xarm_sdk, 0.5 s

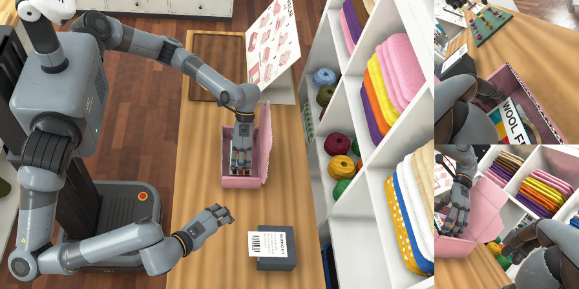R 474 -303 985, 38 33 -86, 65 56 51, 59, tips 17 9 124, 27 85 125, 6 85 124, -16 85 121. L 558 0 876, 0 0 -100, 2 100 0, 96, tips 17 16 120, 29 -105 124, 6 -106 124, -18 -106 121. Base. Camera 439 -703 1991, 4 55 -83, 100 1 5
right.set_servo_cartesian([474.4, -303.0, 985.0, 149.6, -0.1, 130.9])
right.set_gripper_position(526)
right.move_thumb(16.8, 8.6, 123.5)
right.move_index(27.0, 84.7, 124.5)
right.move_middle(5.6, 84.5, 124.3)
right.move_ring(-16.0, 85.0, 121.1)
left.set_servo_cartesian([557.9, -0.1, 875.9, -179.8, 0.2, 179.1])
left.set_gripper_position(850)
left.move_thumb(16.7, 15.8, 120.2)
left.move_index(29.0, -105.4, 123.6)
left.move_middle(5.6, -106.2, 123.6)
left.move_ring(-17.9, -105.6, 121.3)
base.move(0.0, 0.0, 0.0)

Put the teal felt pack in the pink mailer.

right.set_servo_cartesian([474.3, -303.3, 984.9, 149.5, -0.1, 130.9])
right.set_gripper_position(531)
right.move_thumb(16.9, 8.3, 123.5)
right.move_index(26.9, 84.9, 124.5)
right.move_middle(5.6, 84.7, 124.3)
right.move_ring(-15.9, 84.4, 121.1)
left.set_servo_cartesian([558.7, 0.6, 853.0, -179.8, 0.5, 179.2])
left.move_thumb(16.6, 16.6, 119.6)
left.move_index(29.0, -106.7, 123.0)
left.move_middle(5.6, -107.3, 123.5)
left.move_ring(-17.8, -106.9, 121.1)
